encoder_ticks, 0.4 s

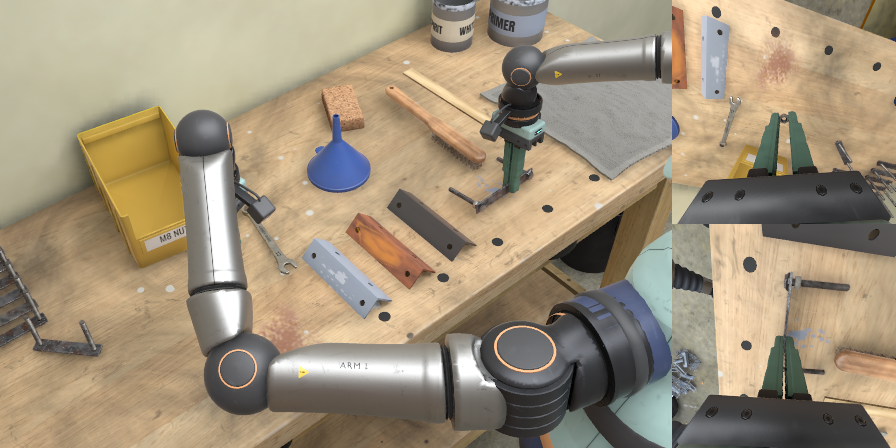R joints 105 11 -117 67 -62 78 -60, 509 -67 30, -9 2 -100, 95 32 -8, 2. L joints 84 68 -58 84 85 -116 51, 434 451 146, 1 0 -100, -59 81 -1, 12. Torso joints 329. Camera -306 560 959, 66 -24 -71, -38 -92 -4
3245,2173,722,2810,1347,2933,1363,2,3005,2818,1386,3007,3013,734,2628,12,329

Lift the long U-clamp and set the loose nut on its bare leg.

3245,2272,795,2875,1379,2889,1230,0,3251,2780,1152,3002,3123,733,2790,0,329
